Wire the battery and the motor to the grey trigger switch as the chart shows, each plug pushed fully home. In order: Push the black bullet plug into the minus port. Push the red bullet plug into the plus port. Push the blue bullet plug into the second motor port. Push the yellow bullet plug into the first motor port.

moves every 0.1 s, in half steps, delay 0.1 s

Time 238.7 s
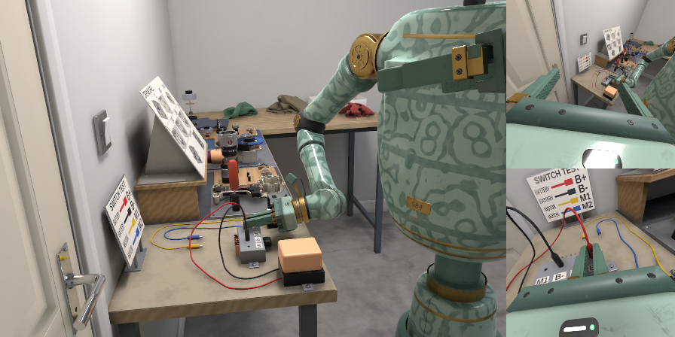C518 R487617504402519502502499600010e538568564 L539512361436521574577514562110e633540332

R500508500499500494500
R500502500497498496500
R500498502498498498500
hold
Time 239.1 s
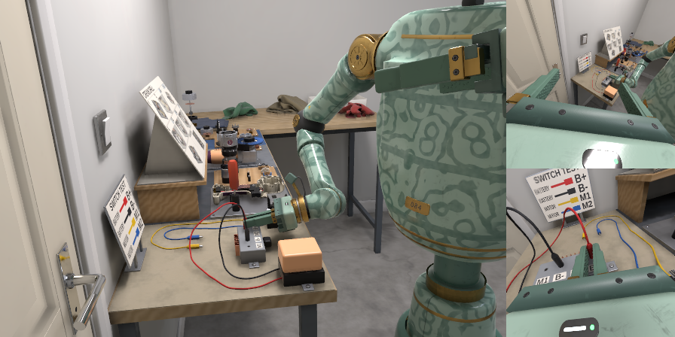C518 R487617505402520502502500600010e538567564 L538512361436521574577514562110e633540332

R500498500
hold
hold
R500498500500500500510
R500498500500500500508
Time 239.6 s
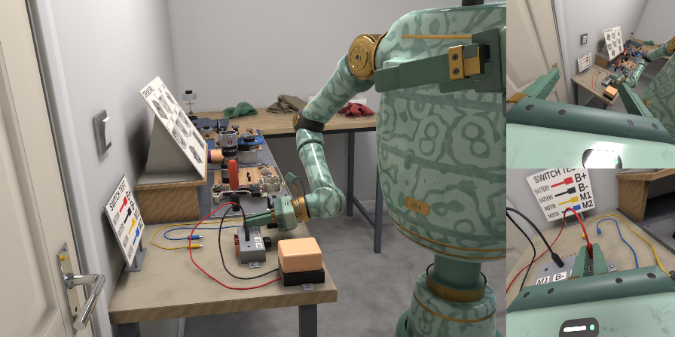C518 R487617505402520501502500600015e538567564 L538512361436521574577514562110e633540332

hold
hold
R504494501502500498500
R512482500501500492500
